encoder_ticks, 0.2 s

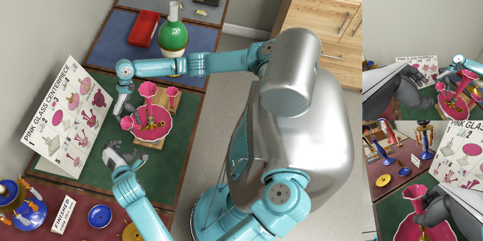R joints 55 19 -36 56 72 -87 10, 516 -132 174, -62 38 -69, 78 43 -47, 21, tips 15 27 125, 24 64 125, 6 63 126. L joints 57 41 -48 104 81 -53 46, 496 61 346, -23 -73 -65, -96 29 0, 40, tips 15 -19 125, 24 -74 126, 6 -75 125. Torso joints 407. Base. Camera 307 537 1308, 2 -53 -85, -100 -9 4
2677,2265,1634,2680,2868,1057,2157,21,15,27,125,24,64,125,6,63,126,2691,2515,1503,3229,2972,1443,2575,40,15,-19,125,24,-74,126,6,-75,125,407,0,0,2048

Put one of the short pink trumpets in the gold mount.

2714,2263,1642,2632,2877,1038,2137,36,15,21,125,24,72,125,6,72,126,2691,2515,1503,3229,2971,1443,2575,40,15,-19,125,24,-75,126,6,-75,125,407,0,0,2048
